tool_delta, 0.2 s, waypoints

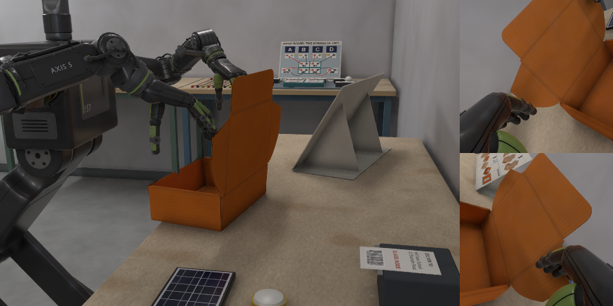R -100 221 953, 16 99 6, 90 -17 39, 96, tips 15 -9 124, 21 102 125, 4 104 125, -12 104 122, -28 103 103. L 0 218 1372, 12 99 -12, -63 17 76, 96, tips 15 9 124, 21 -103 125, 4 -104 126, -13 -104 122, -27 -101 104. Base. Camera 434, -1 25 97, 100 2 0

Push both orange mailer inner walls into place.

R506496508503501487475t500514500i500488500m500488500r500488500l500491504 L507498508497502518476t500485501i500513501m500511500r500511500l500510505 B500500500
